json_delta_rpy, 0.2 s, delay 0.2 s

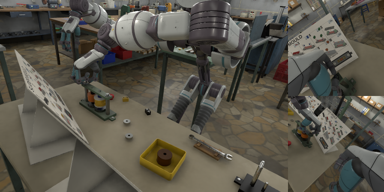R 574 -531 202, 0 0 -100, 94 35 0, 44, tips 21 26 153, 30 90 155, 6 90 154. L 691 -224 111, -1 -1 -100, -97 25 1, 5, tips 24 -40 133, 26 -77 136, 8 -54 92. Base. Camera 1152 532 514, -67 -57 -47, -67 74 7

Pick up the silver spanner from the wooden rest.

{"left": {"position": {"x": -1.1, "y": -1.0, "z": 0.2}, "rotation": {"roll": -0.1, "pitch": -0.3, "yaw": 24.1}}}
